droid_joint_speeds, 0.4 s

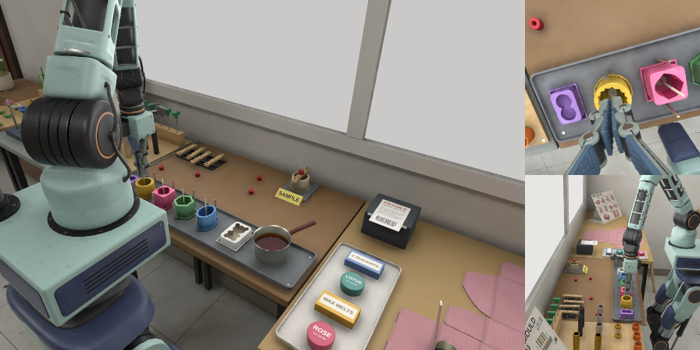R joints -28 35 16 121 -22 27 62, 332 273 92, 0 0 -100, 0 -100 0, 1. Torso joints 421. Base. Camera -229 -519 634, 72 47 -52, 56 -83 3

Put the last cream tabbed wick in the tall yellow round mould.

[0.00, 0.00, 0.00, 0.00, 0.00, 0.00, 0.00, 0.86, 0.000, 0.000, 0.000, 0.000]
